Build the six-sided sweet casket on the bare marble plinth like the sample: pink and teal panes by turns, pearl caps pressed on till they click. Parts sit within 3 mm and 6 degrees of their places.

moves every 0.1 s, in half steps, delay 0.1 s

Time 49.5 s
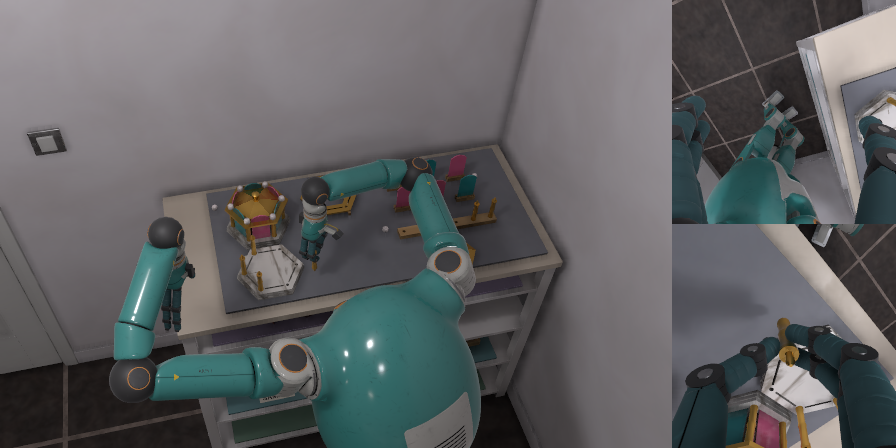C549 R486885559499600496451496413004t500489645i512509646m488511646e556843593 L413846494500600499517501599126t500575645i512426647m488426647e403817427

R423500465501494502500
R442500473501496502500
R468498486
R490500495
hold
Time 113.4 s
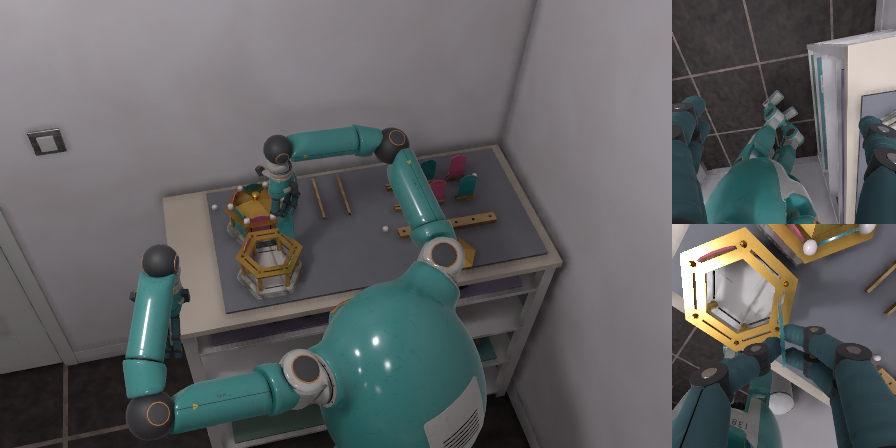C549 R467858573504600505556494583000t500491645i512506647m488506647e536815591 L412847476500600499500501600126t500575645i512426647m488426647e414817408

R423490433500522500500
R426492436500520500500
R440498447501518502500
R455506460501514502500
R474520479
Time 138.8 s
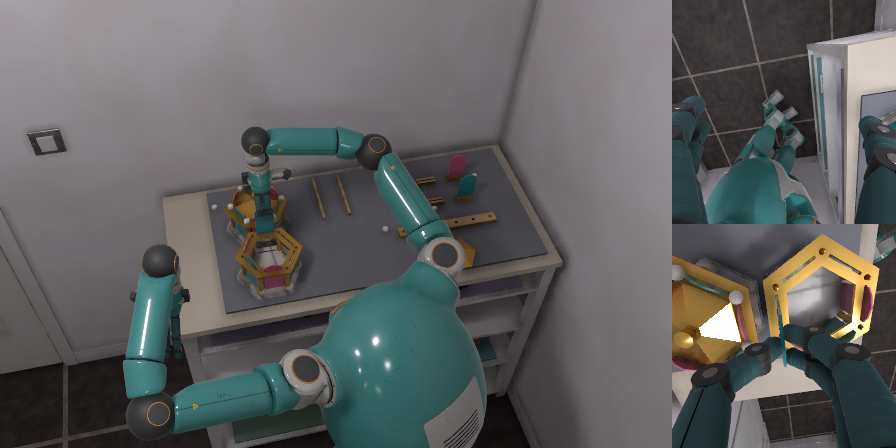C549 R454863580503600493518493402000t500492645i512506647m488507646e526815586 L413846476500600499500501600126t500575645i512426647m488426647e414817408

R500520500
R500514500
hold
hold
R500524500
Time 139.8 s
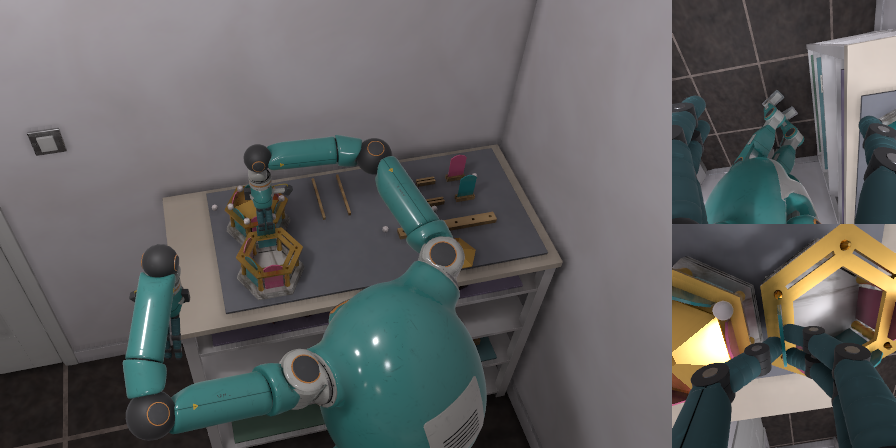C549 R454879580503600493518493402000t500492645i512506647m488507646e527822589 L412846476500600499500501600126t500575645i512426647m488426647e414817408

R500524500
R502520499
hold
hold
R500500500
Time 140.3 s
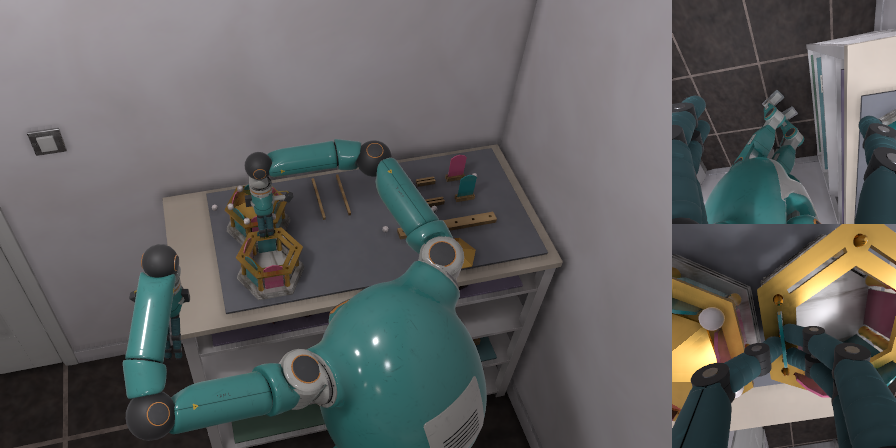C549 R454884580503600493518493402000t500492645i512506647m488507646e527825590 L412846476500600499500501600126t500575645i512426647m488426647e414817408

hold
Rt500509496i500491496m500494497
R500502500t500503499i500497499m500498499
Rt500499500i500501500m500501500
Rt500498500i500502500m500502500
Rt500497500i500503500m500503500
Rt500496500i500504500m500504500
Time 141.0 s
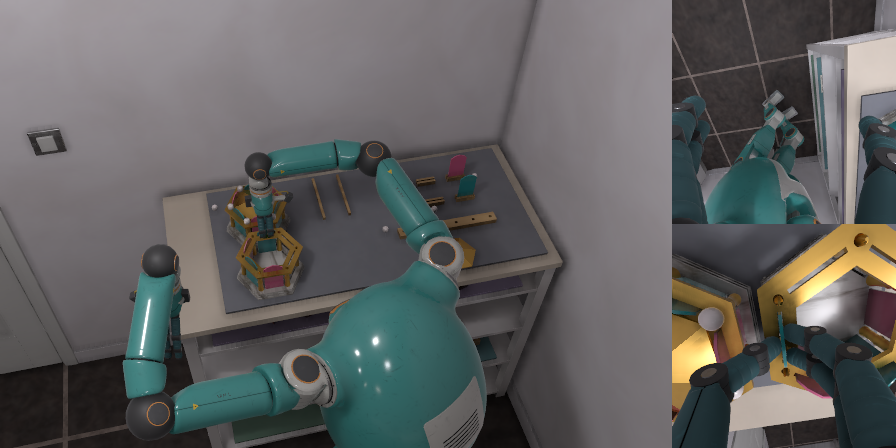C549 R454885580503600493518493402001t500490645i512508647m488509646e527825590 L412846476500600499500501600126t500575645i512426647m488426647e414817408

Rt500491500i500510499m500508500
Rt500493500
hold
Ri500503500m500503500
R500496500t500496500i500504500m500505500
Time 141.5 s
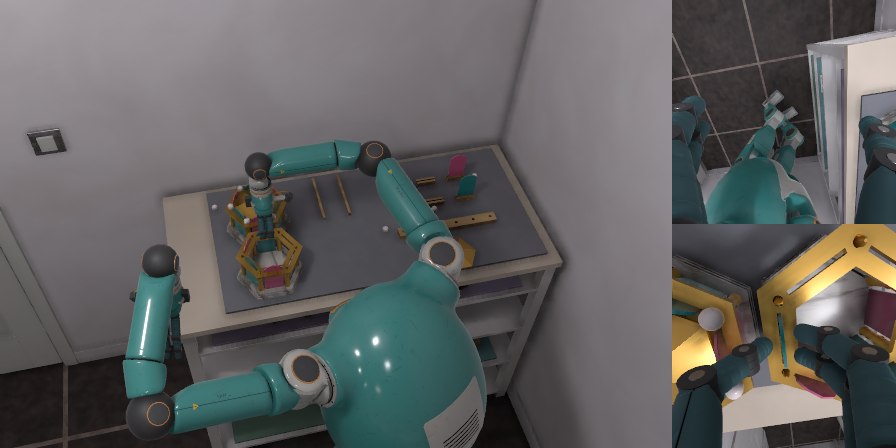C549 R454885580503600493518493402018t500481645i512517646m488517646e527825590 L412846476500600499500501600126t500575645i512426647m488426647e414817408

R501478502t500496500i500504500
R505460503
R519460506
R539474514m500501500
R564486527
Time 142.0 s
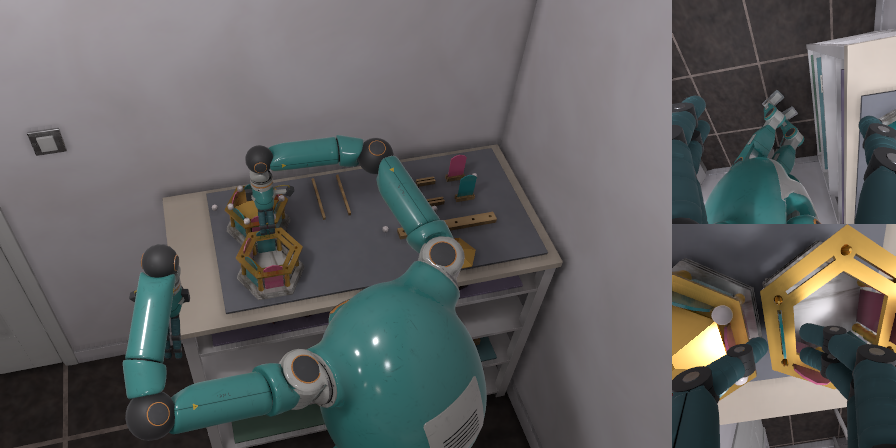C549 R456878581503600493518493402027t500477646i512521646m488521646e529822590 L412846476500600500500500600126t500575645i512426647m488426647e414817408

R583494533
R594500536502498499500
R599502538
R599502538
R599502538500500500500e598494509
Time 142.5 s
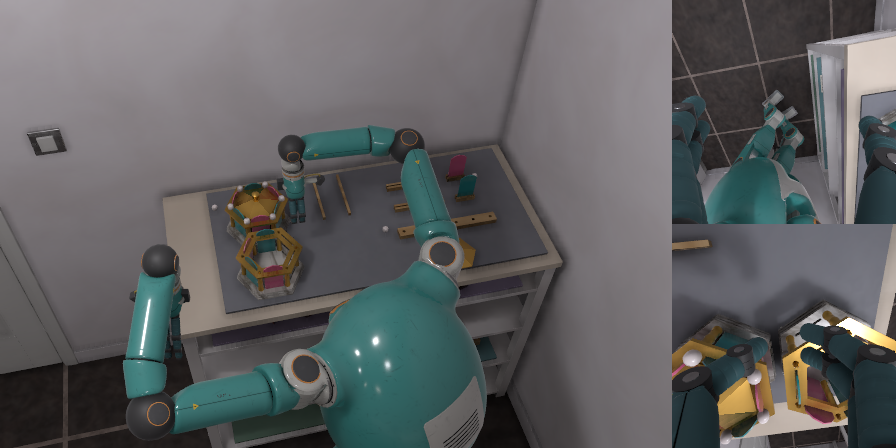C549 R478877590502600494519494402028t500477646i512522646m488522646e552821598 L412846476500600500500500600126t500575645i512426647m488426647e414817408

R599502538
R599502538502498499500
R598504539502498499500
R597502537
R598502539500500500500
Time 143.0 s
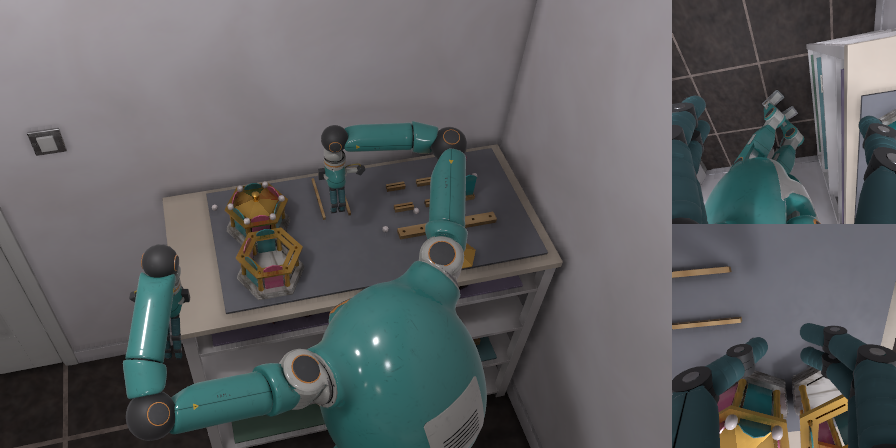C549 R505877601502600496520495402028t500477646i512522646m488522646e579821598 L412847476500600499500501600126t500575645i512426647m488426647e414817407

R599502538502500499500
R599502538502498499500
R598502539
R598502539502500499500
R598502539503500501500
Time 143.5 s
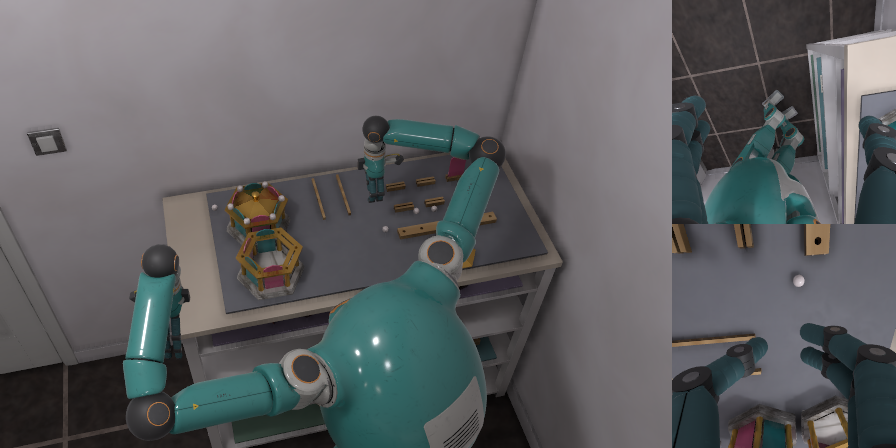C549 R533878611501600496521496402028t500477646i512522646m488522646e603823591 L413846476500600500500500600126t500575645i512426647m488426647e414817407

R599502538
R598502539502498499500
R598502539
R598502539502500499500
R598502539502500499500e537510466
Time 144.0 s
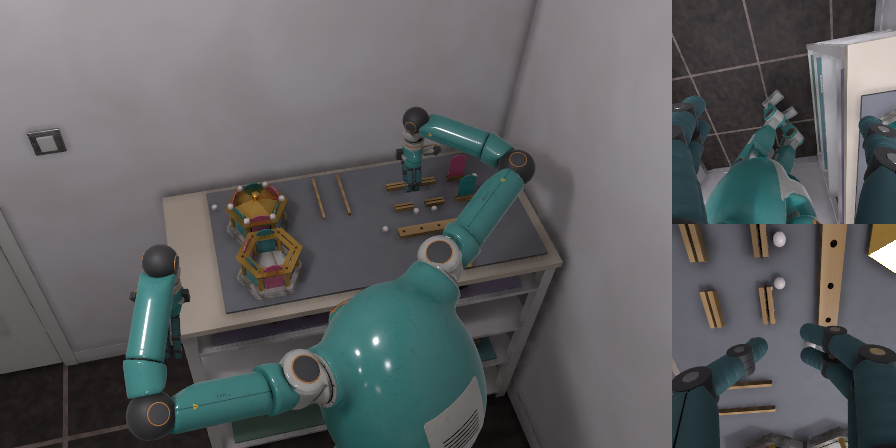C549 R560879622501600497522497402028t500477646i512522646m488522646e619823579 L412846476500600500500500600126t500575645i512426647m488426647e414817407

R599502538502498499500e533510468
R598502539502498499500
R599504538502500499500
R598502539504500499500
R593502538
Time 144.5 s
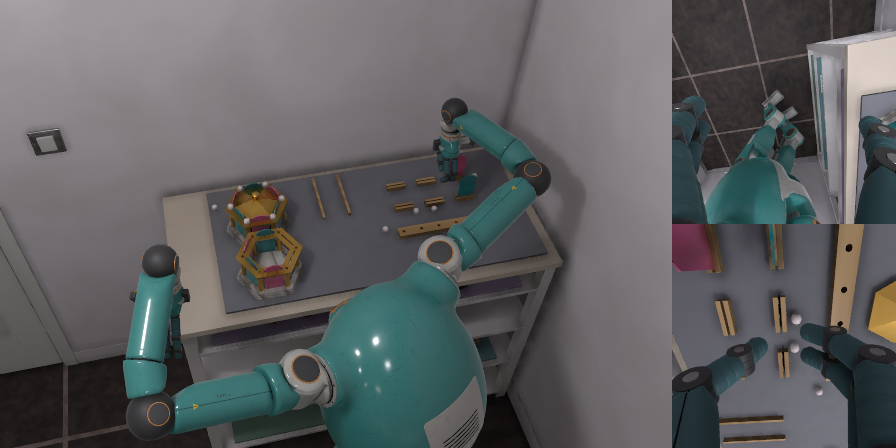C549 R587879633500600498522498403028t500477646i512522646m488522646e627824571 L412846476500600500500500600126t500575645i512426647m488426647e414817407

R578502531502498499500
R558502523
R532500513
R510500505
hold
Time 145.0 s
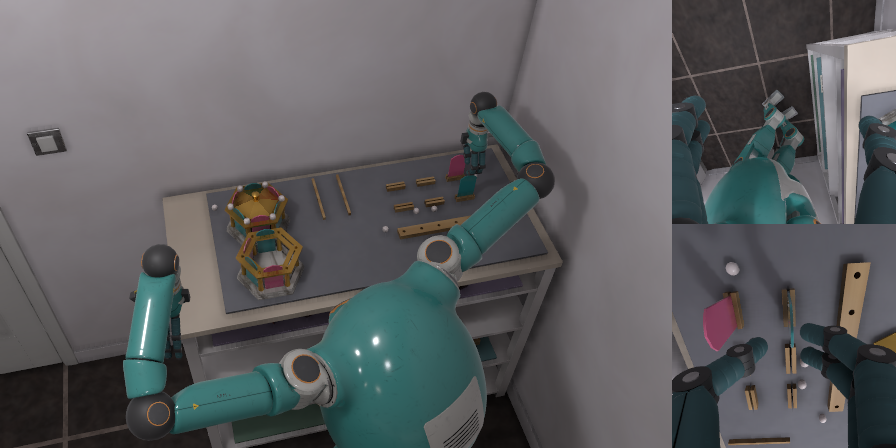C549 R605880640500600499523499403028t500477646i512522646m488522646e629824569 L413846476500600500500500600126t500575645i512426647m488426647e414817407

hold
R498514494497500499500t500504500i500496500m500496500
R496526489496502499500t500505500m500495500
R497534491t500505500i500496500e504508499
R499534492497500499500t500505500i500496500m500495500
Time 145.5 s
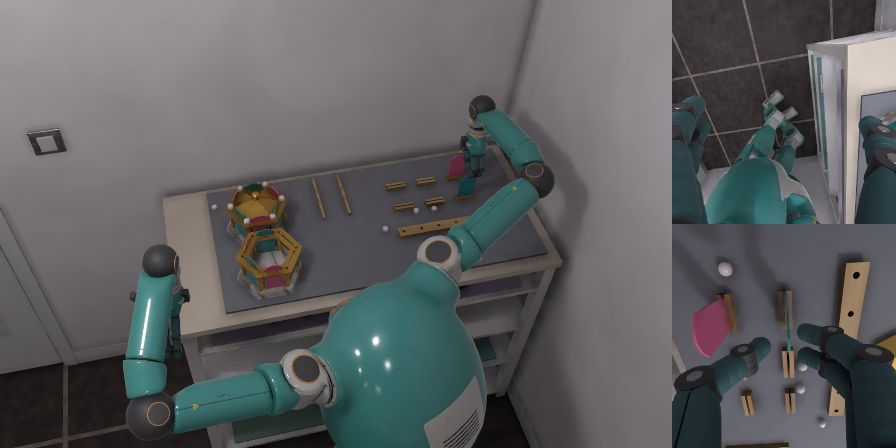C549 R605884639501600498523498403021t500481646i512519646m488519647e628824569 L412846476500600499500501600126t500575645i512426647m488426647e414817407

R501528496t500505500i500496500m500495500
R499520498t500505500i500496500m500495500
R499510498t500505500i500496500m500495500
Rt500505500i500496500m500495500
Rt500505500i500496500m500495500
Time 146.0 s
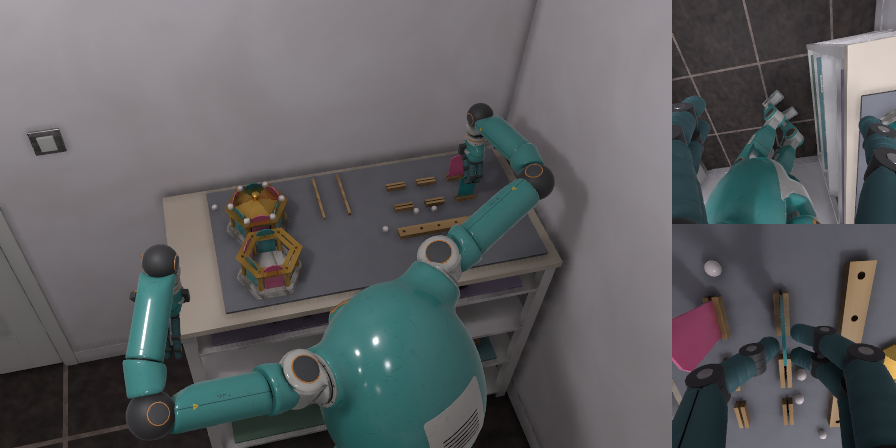C549 R605889638501600497523497403007t500488646i512513646m488512647e629825569 L412846476500600499500501600126t500575645i512426647m488426647e414817408

Rt500505500i500495500m500495500
Rt500505500i500495500m500495500
Rt500500499i500495500m500500499
Rt500503498i500498499m500497498
Rt500509496i500495498m500493497
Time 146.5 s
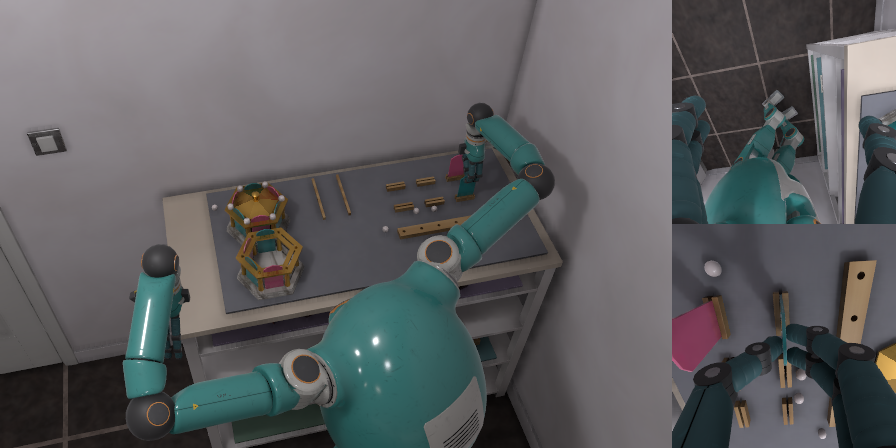C549 R605889638501600497523497403001t500491646i512508647m488509647e629825569 L412846476500600499500501600126t500575645i512426647m488426647e414817408

R501498502t500514494i500493496m500490496
R501480502t500514494i500492496m500489496
R498460501i500491496
R487460494500498500500
R476472485500494500500
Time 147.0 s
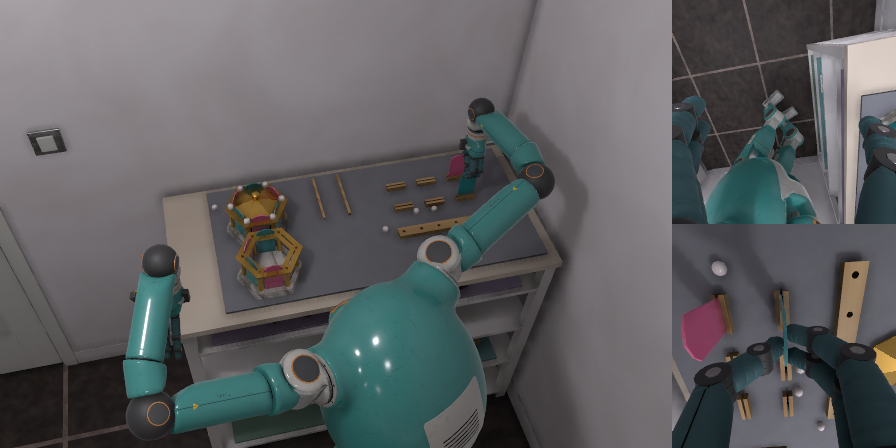C549 R605884638501600497523497403000t500493645i512508646m488508647e629825569 L412846476500600499500501600126t500575645i512426647m488426647e414817408

R452480472500490500500
R432484462498484501500
R418484452498482501500e501504502
R412484447498480501500e499506504
R410484446498480501500e493502511
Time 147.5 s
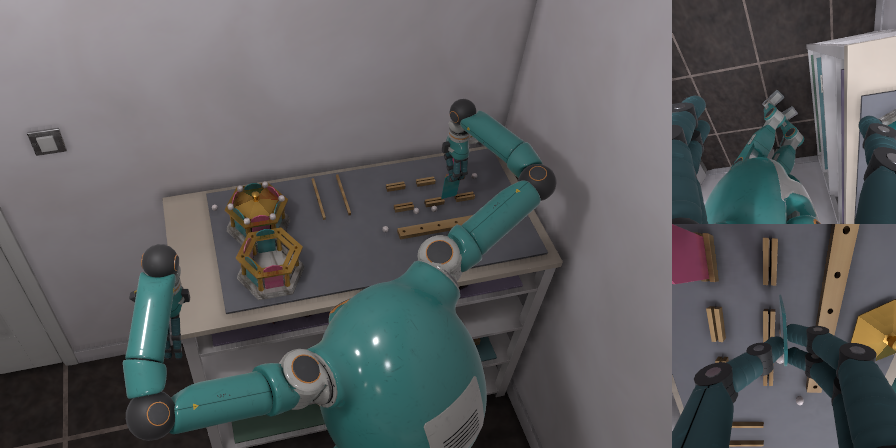C549 R588878628502600497535497407000t500493645i512508646m488508647e629824568 L412846476500600499500501600126t500575645i512426647m488426647e414817407

R408486447498480501500
R407484445498478501500
R409484444498478501500
R408484447498480501500
R409484449498480501500
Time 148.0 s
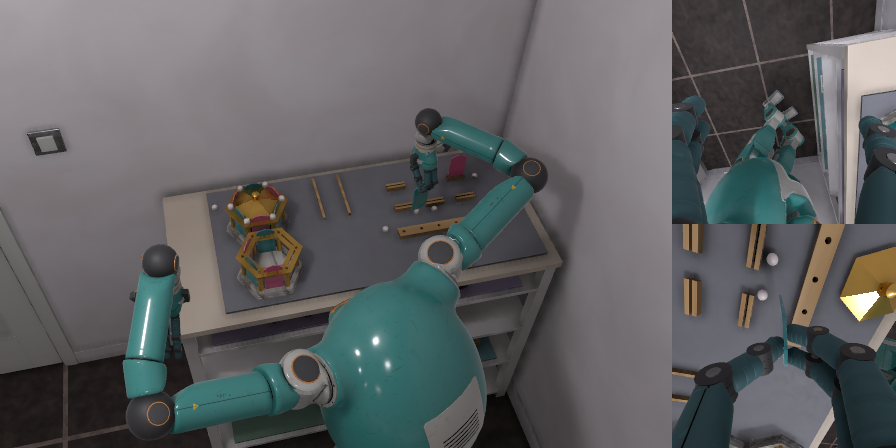C549 R563874613503600497553496416000t500493645i512508646m488508647e625824574 L412846476500600499500501600126t500575645i512426647m488426647e414817407

R410484446498480501500
R410486446500480500500
R410486446500480500500
R410484446498480501500
R410484446498480501500e423484541
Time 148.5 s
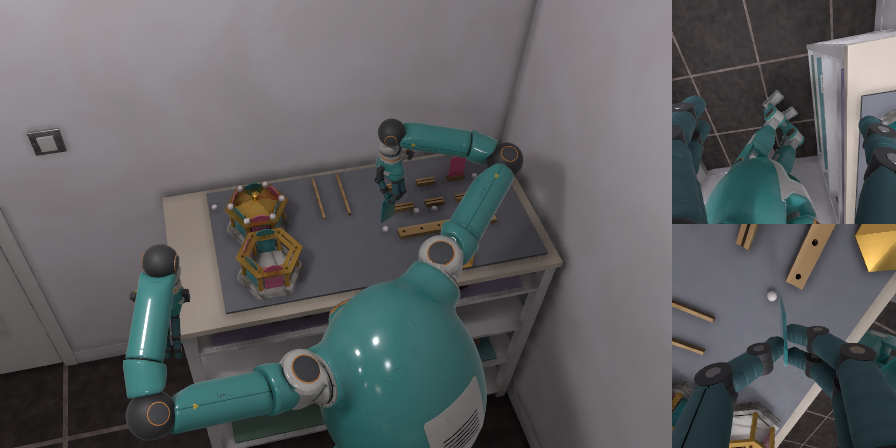C549 R538870598504600498568496427000t500493645i512508646m488508647e611822585 L412846476500600499500501600126t500575645i512426647m488426647e414817407

R410484446498478501500e417480536
R410484446498478501500e412480532
R411484448498480501500
R408486447498480501500
R408484447500480500500
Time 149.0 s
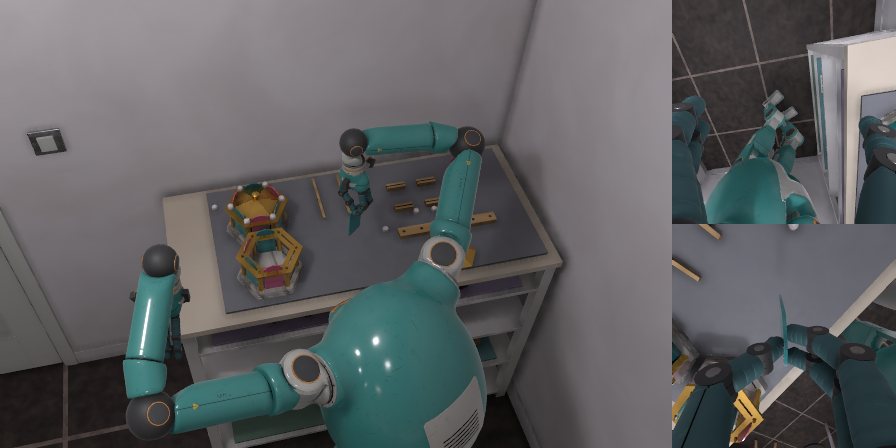C549 R514865583505600497582495442000t500493645i512508646m488508647e587817595 L413846476500600499500501600126t500575645i512426647m488426647e414817407

R410484446500480500500
R411484448498480501500e402482497
R411484448498480501500e396480487
R411484448500480500500
R418488450501480502500
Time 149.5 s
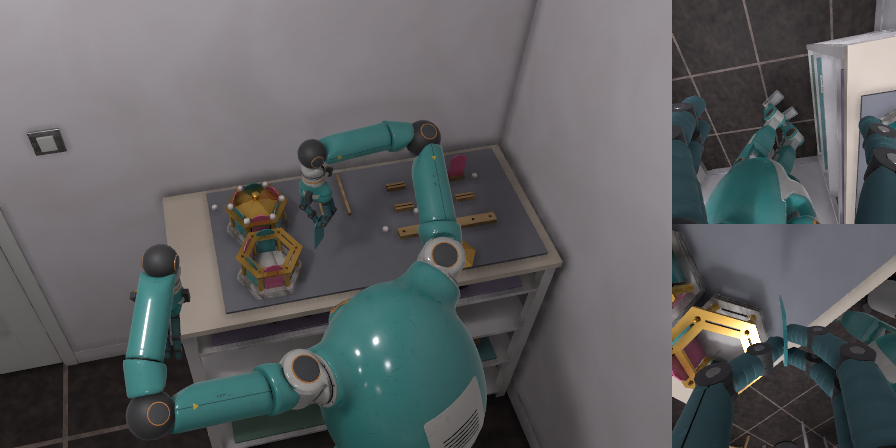C549 R489861568506600498591493459000t500493645i512508646m488508647e558812595 L413847476500600499500501600126t500575645i512426647m488426647e414817408

R428488457501484502500
R450504470498488501500
R471512482
R487510494501498502500
hold
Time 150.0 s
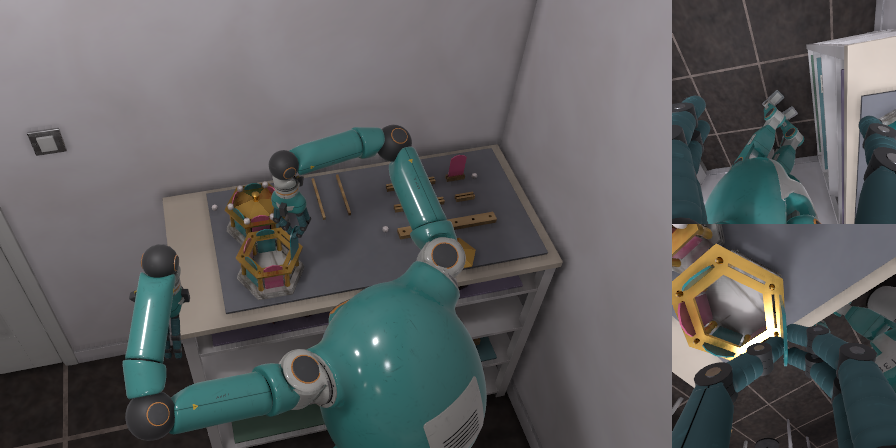C549 R474861559506600498595494470000t500493645i512508646m488508647e539812591 L412846476500600499500501600126t500575645i512426647m488426647e414817408

hold
hold
R494506500498496501500
R487512500498492501500
R490514501
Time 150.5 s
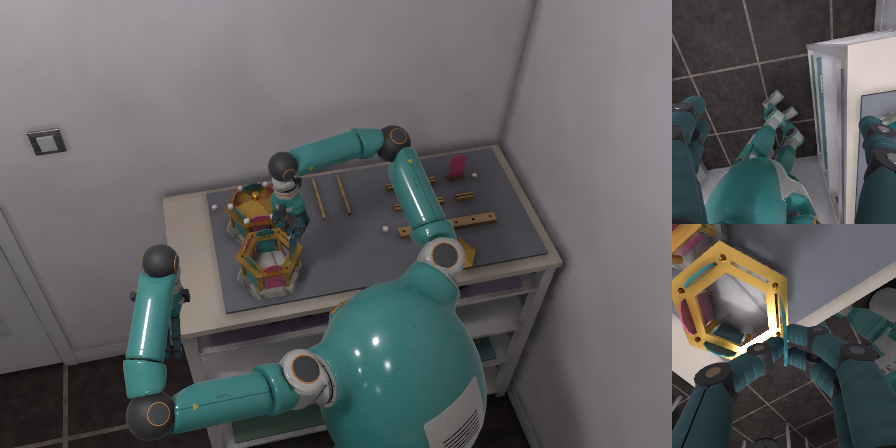C549 R473862559506600498596494472000t500493645i512508646m488508647e539812591 L413846476500600499500501600126t500575645i512426647m488426647e414817408

R496512499500498500500
R500516500
R502520499
R500514500
R500504500
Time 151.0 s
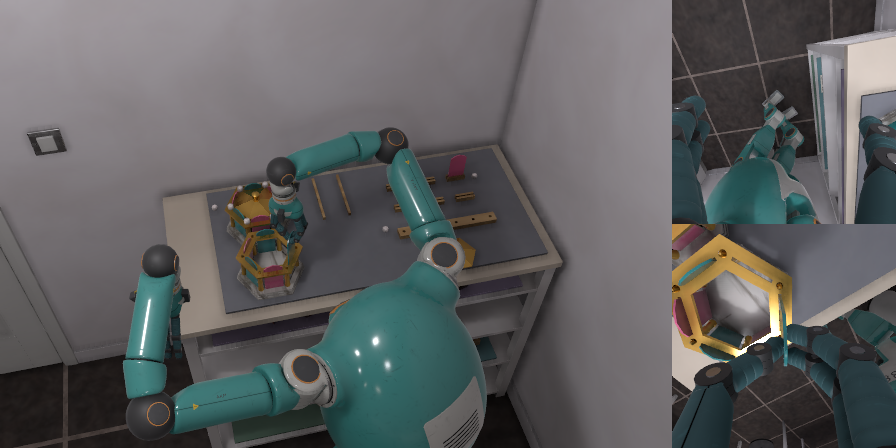C549 R473866559506600498596494474000t500493645i512508646m488508647e537815591 L413846476500600499500501600126t500575645i512426647m488426647e414817408

R500500500
hold
R500504500
R500524500
R500546500
R500558500t500512494i500490495
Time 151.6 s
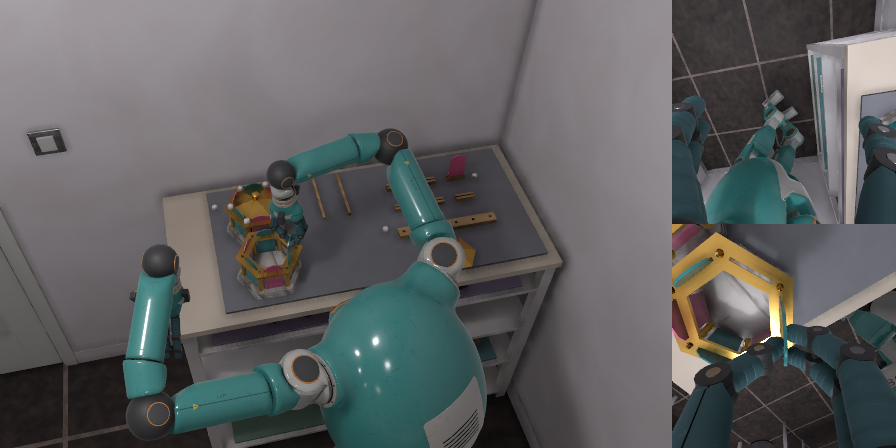C549 R472870559506600498596494473000t500493645i512508646m488508647e537816592 L412846476500600500500500600126t500575645i512426647m488426647e414817408

R500558500e498522507
R500548500e497518505
R500536500e499514504
R501528502e499514504
R500516500e498504501
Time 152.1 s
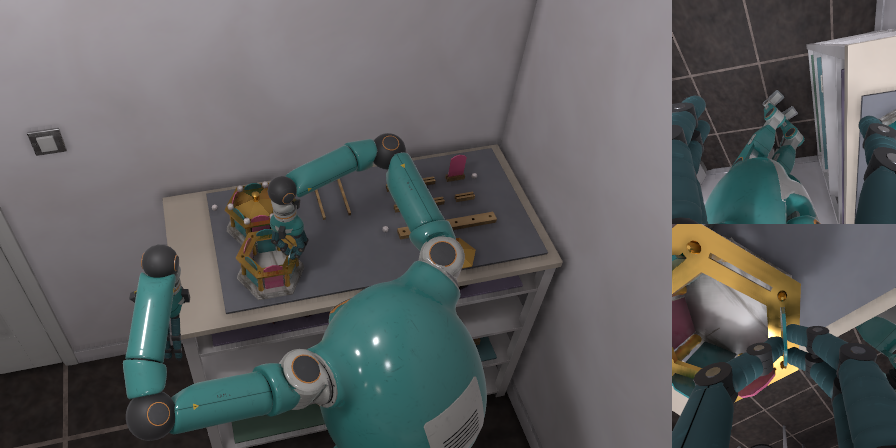C549 R472883560506600498596494474000t500493645i512508646m488508647e536822593 L412847476500600499500501600126t500575645i512426647m488426647e414817407

R502510499
hold
hold
hold
R500502500t500509496i500493497m500492497
Rt500503499i500497499m500497499
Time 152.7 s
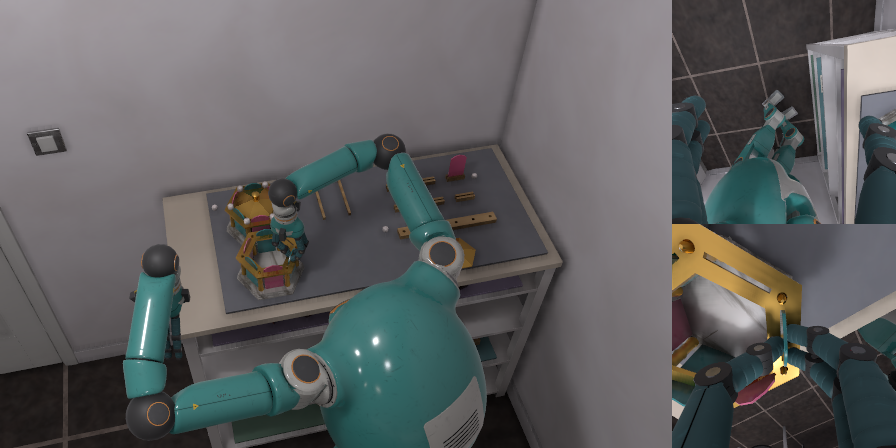C549 R472885560506600498596494474000t500493645i512508646m488508647e536823594 L413846476500600500500500600126t500575645i512426647m488426647e414817408

Rt500499500i500501500m500501500
Rt500498500i500502500m500502500
Rt500497500i500503500m500503500
Rt500496500i500504500m500504500
Rt500490500i500508500m500508500
Ri500506500
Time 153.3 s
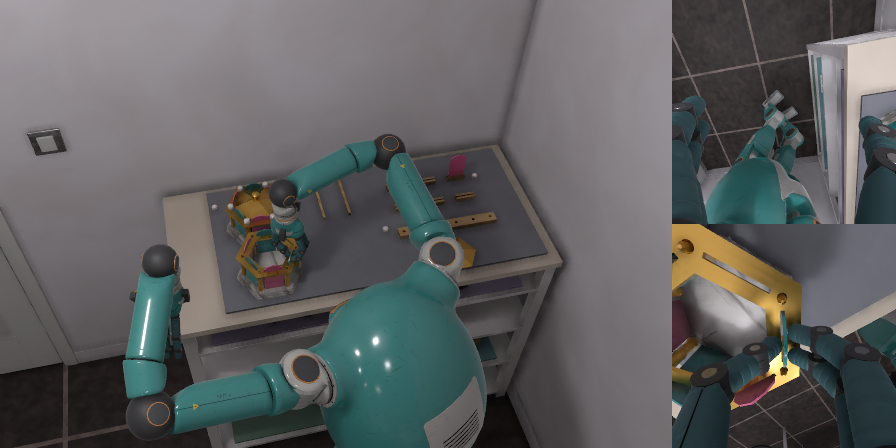C549 R473885560506600498596494474005t500489646i512512646m488511647e536823594 L412846476500600499500501600126t500575645i512426647m488426647e414817408

hold
hold
hold
hold
R500476500t500496499i500504500m500504499
R503454503
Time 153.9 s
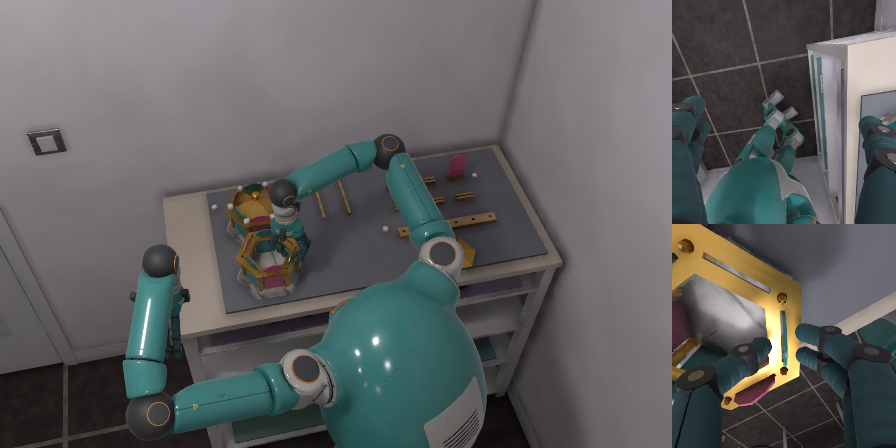C549 R472885560506600498596494474020t500481646i512518646m488518647e536823594 L412846476500600499500501600126t500575645i512426647m488426647e414817408

R515456514500504500500t500497500m500504500
R532472527500508500500i500502500
R553482543500512500500
R569492555500516500500
R578500562500520500500
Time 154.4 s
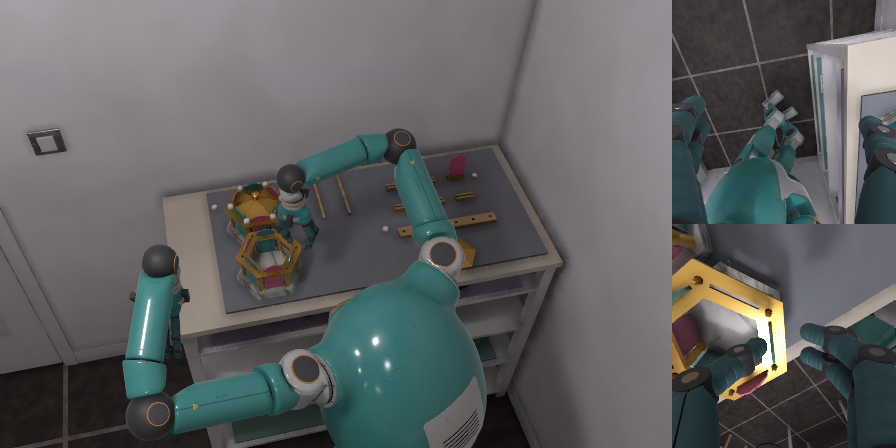C549 R479876565505600498595495468028t500477646i512522647m488522647e545819596 L412846476500600500500500600126t500575645i512426647m488426647e414817407

R583502565502520499500
R584502567502520499500e601502506
R584502567500520500500e602500497
R584502567500520500500e601502491
R584504567502520499500
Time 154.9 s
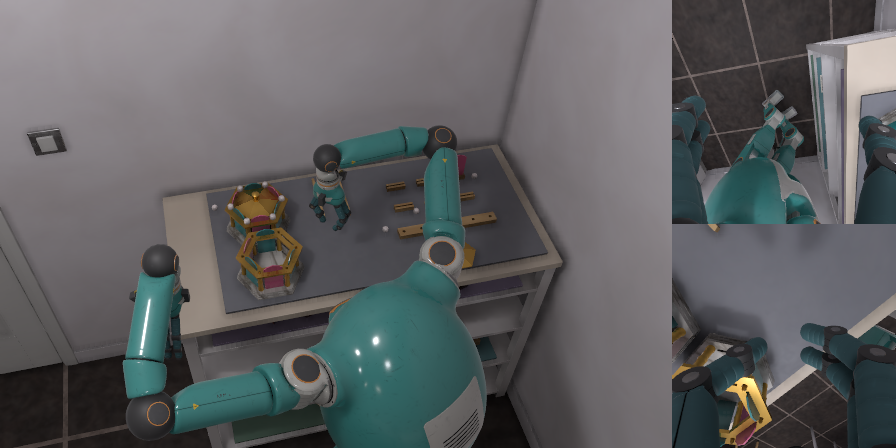C549 R502876583504600498587496451028t500477646i512522647m488522647e573820599 L412846476500600500500500600126t500575645i512426647m488426647e414817407

R584502567502520499500
R584504567502520499500
R582502567502520499500
R582502567502520499500
R584502567502520499500
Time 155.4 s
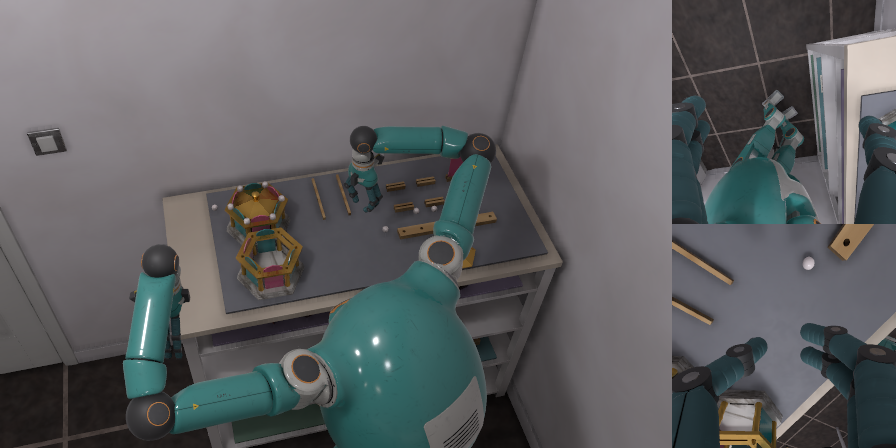C549 R524877602503600498576496435028t500477646i512522647m488522647e597822593 L413846476500600500500500600126t500575645i512426647m488426647e414817407

R584502567503520501500
R584504567503520501500
R584502567502520499500
R582502567502520499500
R582502567502520499500
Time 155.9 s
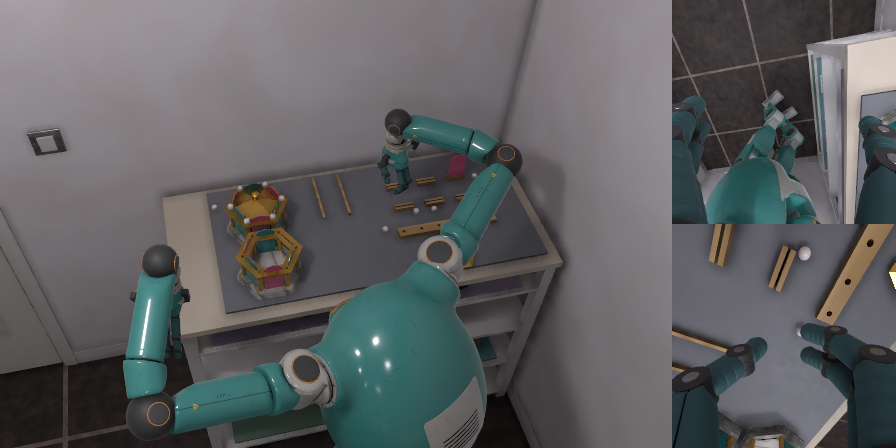C549 R548878620502600498562497422028t500477646i512522647m488522647e612823585 L413846476500600500500500600126t500575645i512426647m488426647e414817407

R584504567502520499500
R584502567502520499500
R584502567502520499500
R584502567503520501500
R584504567503520501500
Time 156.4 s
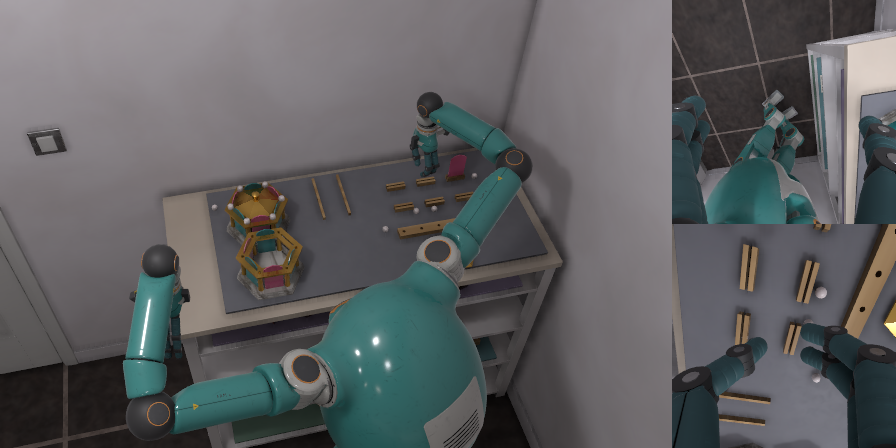C549 R570878639501600498546498411028t500477646i512522647m488522647e617824582 L413846476500600500500500600126t500575645i512426647m488426647e414817407

R584504567502520499500
R582502567502520499500
R579502564502518499500
R567504553502516499500
R550504540504512499500e474504522
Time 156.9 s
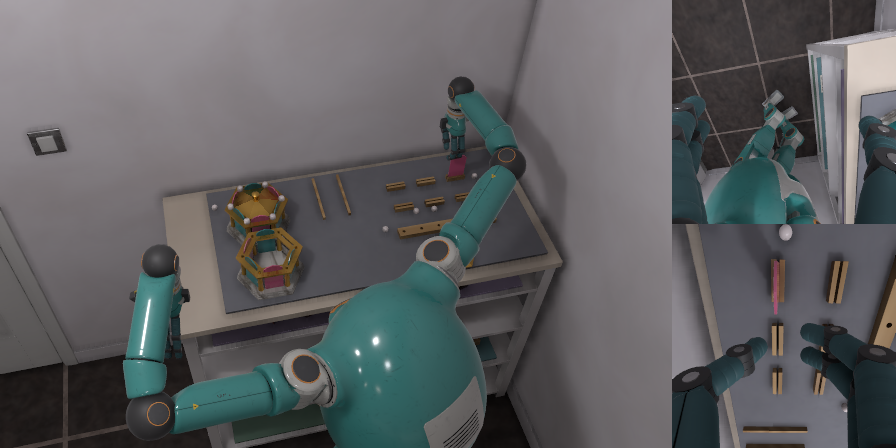C549 R593879657500600499529499404028t500477646i512522647m488522647e613826586 L412846476500600500500500600126t500575645i512426647m488426647e414817407

R529502522
R506498506502502499500
R500500500
hold
hold
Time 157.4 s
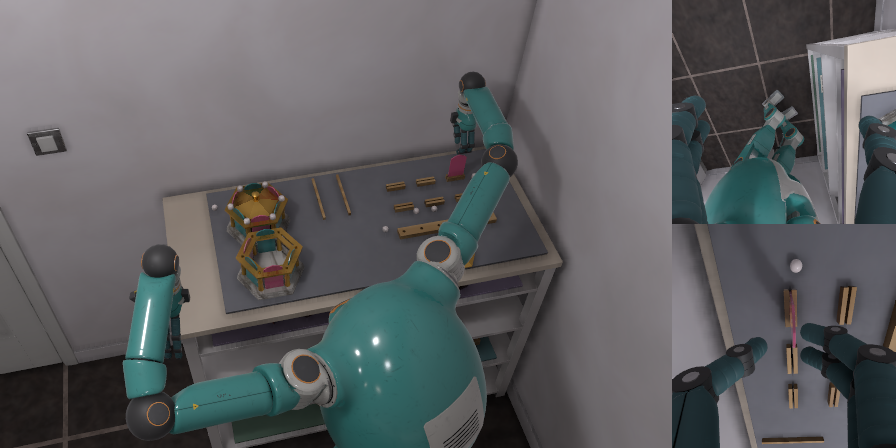C549 R600880662500600500523500403028t500477646i512522647m488522647e609826588 L412846476500600499500501600126t500575645i512426647m488426647e414817407

R499500496492500496500
R499500492484498495500
R499504490480498496500
R499508490482500496500
R500508494
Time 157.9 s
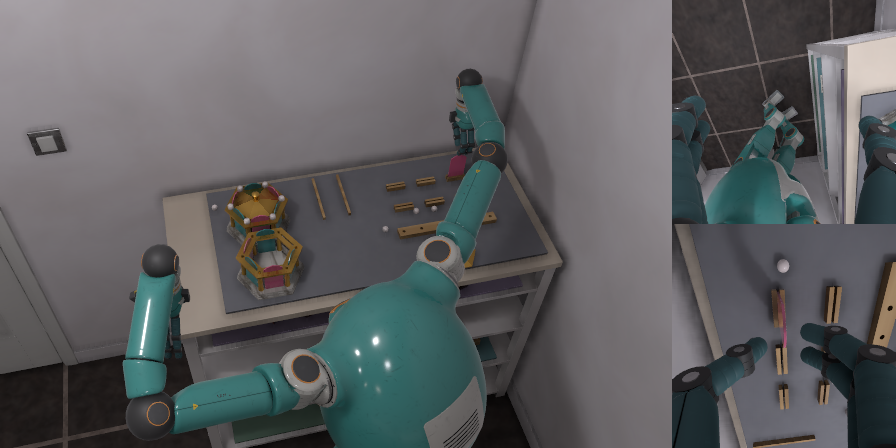C549 R600880661503599489524488404028t500477646i512522647m488522647e603828592 L412846476500600499500501600126t500575645i512426647m488426647e414817407

hold
hold
hold
R503510501507500502500t500504500i500496500m500495500
R502522499514500504500t500505500i500495500
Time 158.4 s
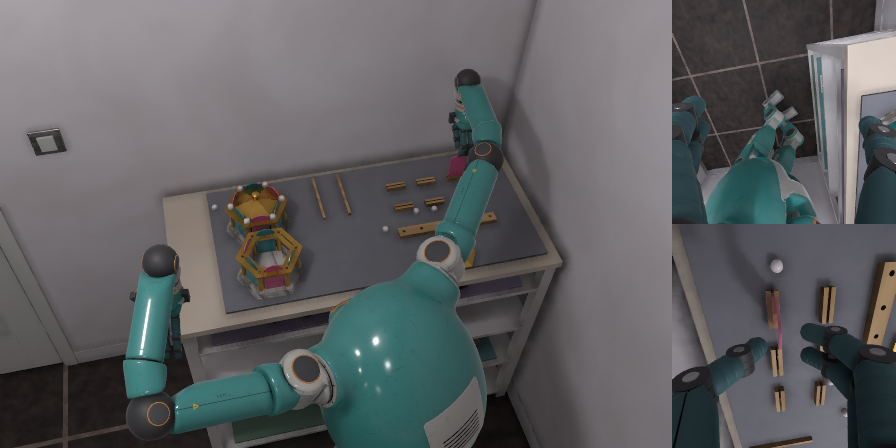C549 R600881660504599487524486404028t500477646i512522647m488522647e601829593 L412846476500600499500501600126t500575645i512426647m488426647e414817407

R501528497514502504500t500505500m500495500
R499528498510502503500t500505500i500495500m500494500
R499524498505500503500t500505500i500495500m500495500
R500518500t500505500i500495500m500494500
Rt500505500i500495500m500494500
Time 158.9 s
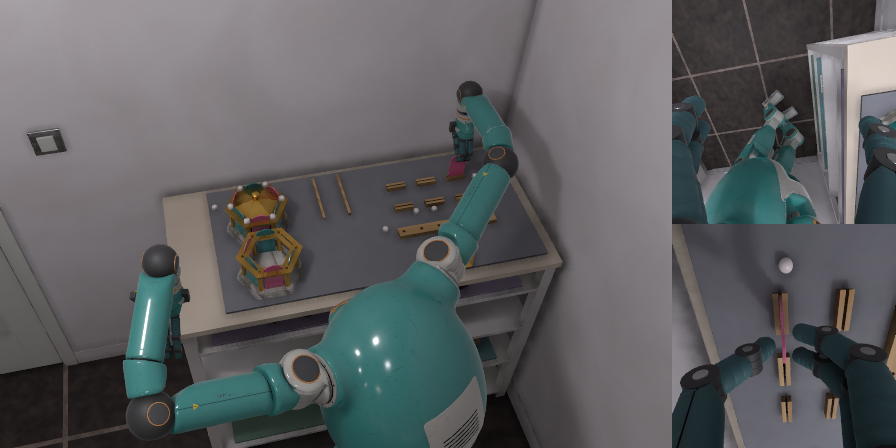C549 R600888660501600496523496403012t500485646i512515647m488514647e610828588 L412846476500600499500501600126t500575645i512426647m488426647e414817407

R500502500t500505500i500495500m500494500
Rt500505500i500495500m500494500
Rt500505500i500495500m500494500
Rt500501500i500495500m500499500
Rt500503498i500498499m500497498
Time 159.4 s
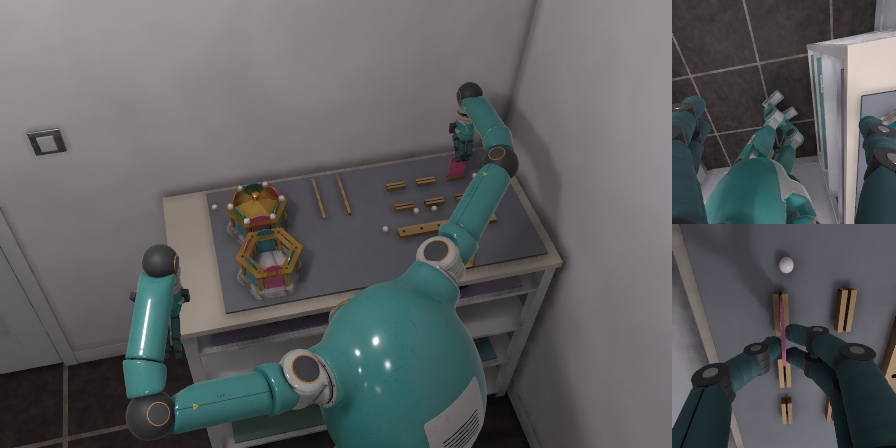C549 R600889660501600496523496403000t500491646i512508647m488507648e610828588 L412846476500600499500501600126t500575645i512426647m488426647e414817407

Rt500508496i500495497m500493496
Rt500513494i500493496m500490495
Rt500513494i500492496m500490496
R500496500m500490496
R500478500i500492496
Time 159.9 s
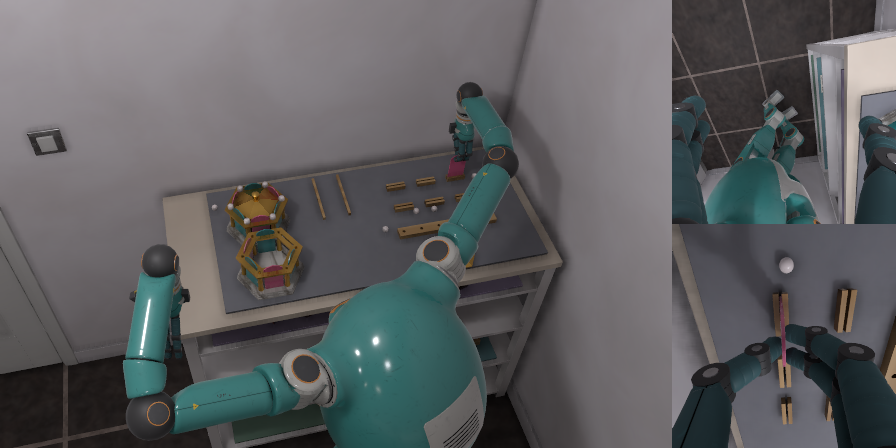C549 R600889660501600496523496403000t500492645i512507646m488507647e610828588 L412846476500600499500501600126t500575645i512426647m488426647e414817407

R498462501
R490462495500496500500
R477472487500490500500
R458480474500480500500
R438486462500472500500
